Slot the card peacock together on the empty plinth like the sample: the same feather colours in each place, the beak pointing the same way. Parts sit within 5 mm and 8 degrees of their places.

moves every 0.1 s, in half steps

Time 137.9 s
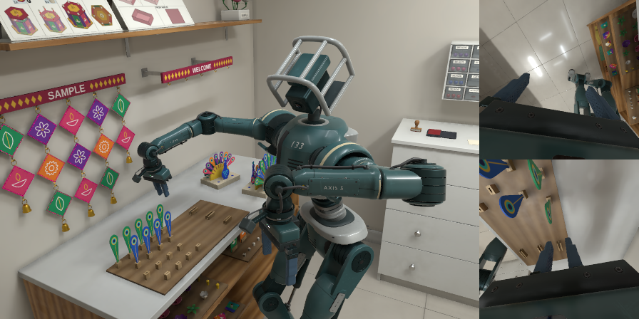C522 R415676595512597522413500550024e462614636 L518642428499600500464500593110e593589428

R485504440
R492518468498498501500
R497518490
hold
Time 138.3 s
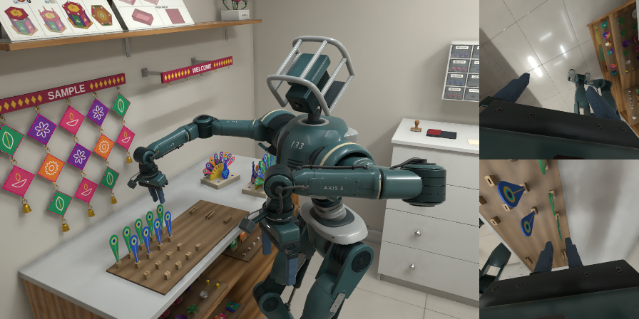C522 R413678586510597520413499548024e459615629 L518642428500600500464500593110e593589428

R498500501498500501500
hold
hold
hold
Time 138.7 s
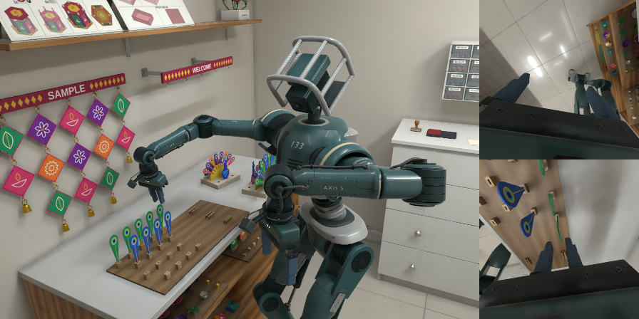C522 R413678586510598519413499548024e459615630 L518642428499600500464500593110e593589428

R498520501
R498540504
R500550503
R500542500
